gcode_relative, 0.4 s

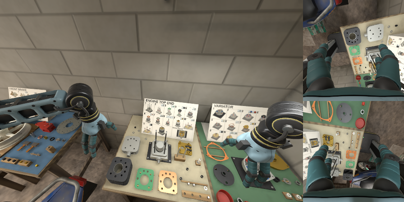R 354 -269 1152, 0 0 -100, -99 -17 0, 112, tips 19 -66 131, 19 66 131, -19 66 131, -19 -66 131. L 353 270 1151, 0 0 -100, 98 -18 0, 112, tips 19 66 131, 19 -66 131, -19 -66 131, -19 66 131. Base. Head 10 37. Camera 140 14 1547, 79 14 -60, 17 -99 0

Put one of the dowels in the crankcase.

T1 G91 G1 X-0.1 Y-0.1 Z0.0
T2 G91 G1 X-0.1 Y0.0 Z0.0
M100 (base) 65.2 -7.6 0.5
